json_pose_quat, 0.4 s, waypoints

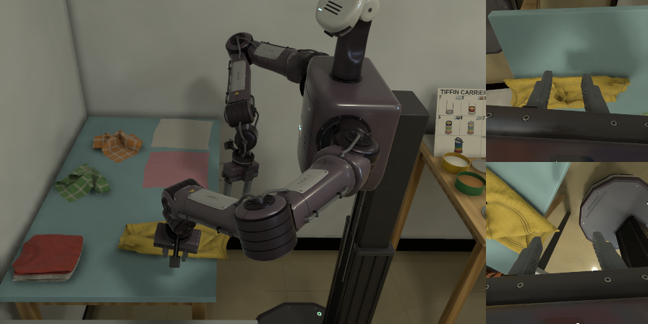R 305 -108 966, 12 17 -98, -79 -57 -20, 67. L 471 160 979, 14 -30 -94, 98 -7 16, 38. Base. Camera 343 997 1868, -4 -82 -57, -100 2 4
{"right": {"position": [0.305, -0.108, 0.966], "rotation": [0.104, -0.887, 0.450, -0.015], "gripper": 0.067}, "left": {"position": [0.471, 0.160, 0.979], "rotation": [0.159, 0.728, 0.664, -0.051], "gripper": 0.038}, "base": [0.000, 0.000, 0.000]}

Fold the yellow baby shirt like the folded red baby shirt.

{"right": {"position": [0.312, -0.120, 0.956], "rotation": [0.168, -0.823, 0.543, -0.023], "gripper": 0.062}, "left": {"position": [0.435, 0.152, 0.968], "rotation": [0.200, 0.729, 0.654, -0.021], "gripper": 0.045}}
